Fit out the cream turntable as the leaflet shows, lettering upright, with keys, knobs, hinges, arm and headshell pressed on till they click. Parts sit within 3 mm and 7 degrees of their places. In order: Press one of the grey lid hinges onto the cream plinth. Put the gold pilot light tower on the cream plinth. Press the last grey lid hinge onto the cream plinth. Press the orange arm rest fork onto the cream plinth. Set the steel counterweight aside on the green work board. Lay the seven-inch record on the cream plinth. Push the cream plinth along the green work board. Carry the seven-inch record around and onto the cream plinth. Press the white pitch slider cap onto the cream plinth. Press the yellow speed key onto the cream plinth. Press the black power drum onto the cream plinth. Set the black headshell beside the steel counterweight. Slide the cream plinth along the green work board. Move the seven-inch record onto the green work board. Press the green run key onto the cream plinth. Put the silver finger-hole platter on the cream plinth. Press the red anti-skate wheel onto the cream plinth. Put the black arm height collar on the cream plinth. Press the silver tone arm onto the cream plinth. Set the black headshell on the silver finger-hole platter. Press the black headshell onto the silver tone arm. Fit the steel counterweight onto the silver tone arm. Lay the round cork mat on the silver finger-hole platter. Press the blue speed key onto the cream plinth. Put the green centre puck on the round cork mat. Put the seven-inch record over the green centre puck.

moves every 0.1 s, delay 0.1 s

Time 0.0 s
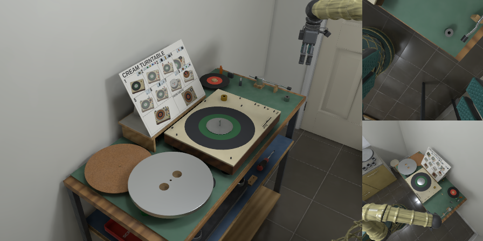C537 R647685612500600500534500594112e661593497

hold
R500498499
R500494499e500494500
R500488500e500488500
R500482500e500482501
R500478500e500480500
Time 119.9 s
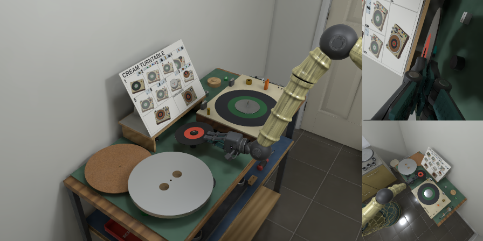C537 R529738529418516555513599492001e630621511

R486521509499505499500
R484512523500504500500e494518499
R481504530500505500500
R478499531500506500500
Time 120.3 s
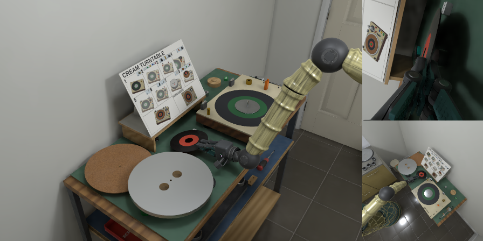C537 R522747532424520562516598488001e625631507

R478499530499507500500
R478499532500507500500
R479499533500506500500
R482499533
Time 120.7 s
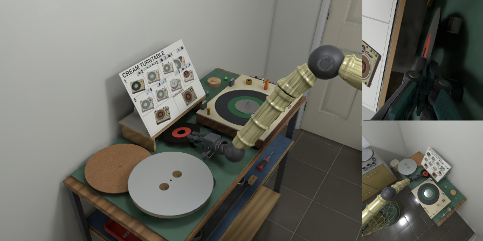C537 R511747548432521570515598486001e623640508

R484498534500501500500
R485499535
R485499536
R486500536
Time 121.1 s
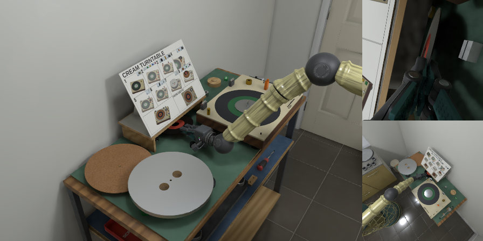C537 R505747561433521571515598485001e624645510

R487499534
R489499530
R490499524
R494502516499500499500
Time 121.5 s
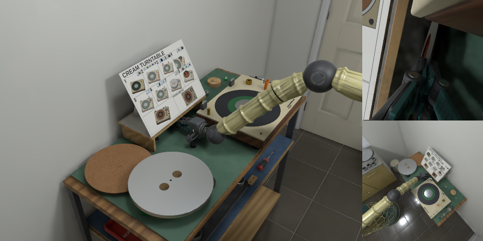C537 R499747576433521571515598485001e625654513

R497504508498500498500
R499503503
hold
hold
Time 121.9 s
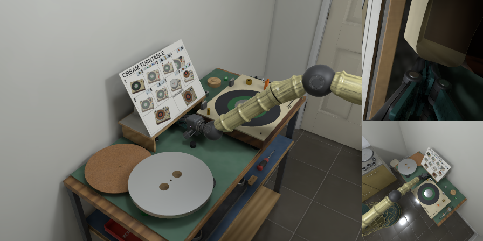C537 R497748580433523571516597484001e625658513

hold
hold
R505500490
R508500480
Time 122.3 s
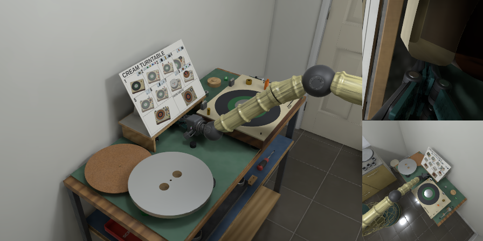C537 R497748580433523571516597484001e625658513

R510500475
R510500476e498483495
R510499477e498483494
R510500476
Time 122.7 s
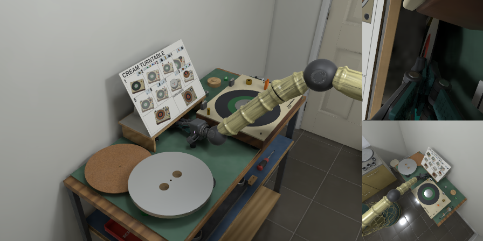C537 R501749571433524571517597483001e624651512

R509499475
R509500475
R509499476
R510499476
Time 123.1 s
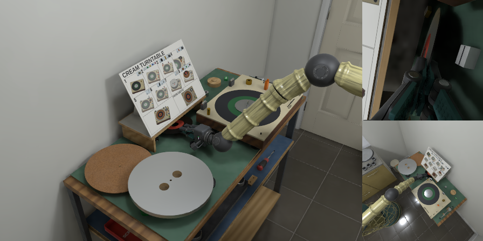C537 R506749560433524571517597483001e624645510

R511500476500499500500
R512500477500498500500
R513500477500497500500
R514500478500497500500
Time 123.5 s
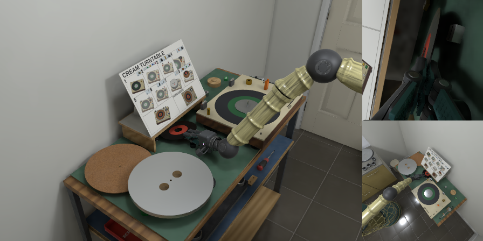C537 R510749550432524570517597483001e624640509

R515499479500496500500
R515499479500496500500
R515500479500496500500e501489497
R515500479500496500500e501488496
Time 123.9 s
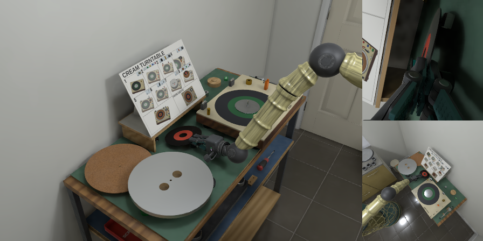C537 R517748540429524566518597484001e625634509

R514500479500495500500
R514500478500495500500
R514500480500496500500
R512499483500497500500
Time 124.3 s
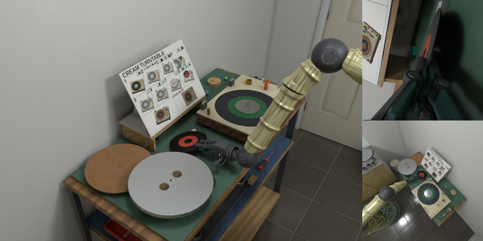C537 R523749531424524560519597485001e625630508

R507500489
R503500496500499500500
R500500500
hold
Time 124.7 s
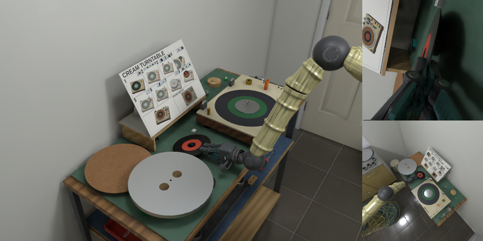C537 R526748526422524558520597486001e626628508

R500498500
R500488500502500502500
R502476502503500504500
R509468509504496506500
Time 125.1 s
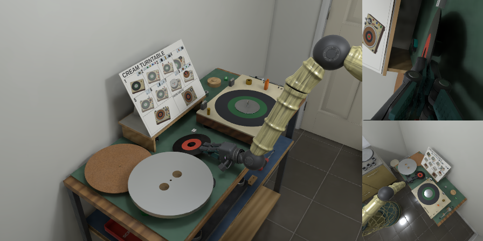C537 R526745526422522558518598488001e627625508

R516466517505492507500
R519472520505490507500
R516479518505492507500e515489515
R509489510503495505500e507496507
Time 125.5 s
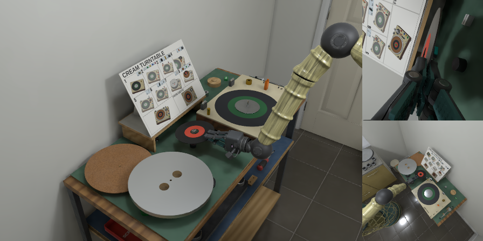C537 R532733532415512552511599494001e633618513

hold
hold
R494511494498504496500
R489523489495508491500
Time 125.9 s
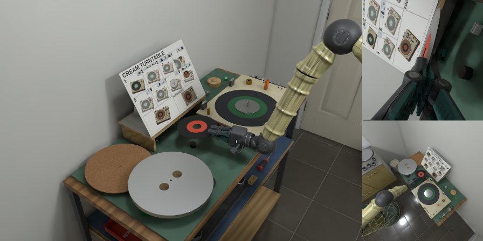C537 R534731535412507548507600497001e635617515

R484532487493510489500
R481532492494509491500
R479522507496505494500
R478509523
